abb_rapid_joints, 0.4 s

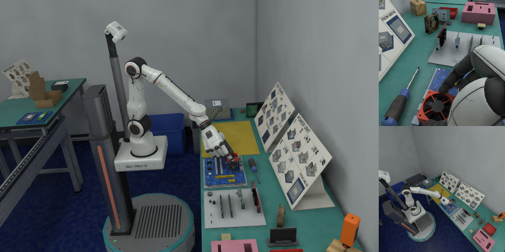R joints 20 0 131 -86 29 142, 578 -261 77, 57 0 -82, 0 -100 0, 34, tips 22 27 177, 22 101 178, 9 64 89, -14 62 80, -31 59 72. Torso joints 429. Base. Camera 493 -1769 1048, -7 89 -46, 100 3 -9
MoveAbsJ [19.8,0.0,130.7,-86.0,28.9,142.5], vmax, fine, tool0;
g_MoveTo 34.1;
Set_thumb [22.1,27.2,176.6];
Set_index [22.2,101.5,178.0];
Set_middle [9.3,63.7,88.5];
Set_ring [-14.1,61.5,79.7];
Set_little [-31.0,59.4,72.3];
Set_torso [429.0];
Set_base [0.0,0.0,0.0];

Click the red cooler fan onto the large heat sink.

MoveAbsJ [19.7,0.4,131.0,-87.6,28.8,144.3], vmax, fine, tool0;
g_MoveTo 19.0;
Set_thumb [26.1,63.2,167.5];
Set_index [25.2,68.5,168.0];
Set_middle [9.3,63.3,88.7];
Set_ring [-14.5,61.2,79.8];
Set_little [-30.3,59.1,72.9];
